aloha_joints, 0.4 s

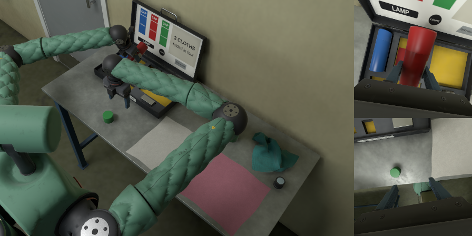R joints 98 10 -92 112 96 -87 96, 553 200 208, 0 0 -100, 10 -99 0, 80. L joints 70 60 -66 104 66 -80 42, 843 401 144, 39 -1 -92, 0 -100 1, 51. Torso joints 663. Base. Camera -34 -569 1317, 49 37 -79, 64 -77 3
[1.213, 1.055, -1.159, 1.822, 1.154, -1.395, 0.726, 0.47, 1.705, 0.177, -1.597, 1.953, 1.683, -1.518, 1.669, 0.73, 0.663, 0.000, 0.000, 0.000]

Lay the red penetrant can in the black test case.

[1.249, 0.991, -1.174, 1.654, 1.300, -1.557, 0.609, 0.40, 1.661, 0.060, -1.639, 1.862, 1.633, -1.481, 1.585, 0.73, 0.664, 0.000, 0.000, 0.000]
